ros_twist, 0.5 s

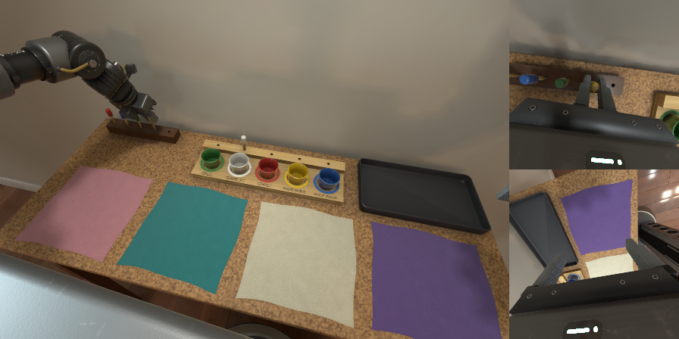R 400 -330 1093, 0 0 -100, -100 -1 0, 110. L 641 514 931, 42 -2 -91, -4 -100 0, 14. Base. Head 16 51. Camera 124 21 1444, 61 17 -78, 27 -96 0

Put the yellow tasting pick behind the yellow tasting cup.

right_twist: {linear: {x: 0.000, y: 0.000, z: 0.000}, angular: {x: 0.00, y: 0.00, z: 0.00}}
right_gripper: {position: 0.110}
left_twist: {linear: {x: -0.003, y: -0.019, z: 0.092}, angular: {x: 0.00, y: 0.00, z: 0.00}}
left_gripper: {position: 0.010}
cmd_vel: {linear: {x: 0.000, y: 0.000}, angular: {z: 0.000}}
head: {pan: 0.00, tilt: 0.00}
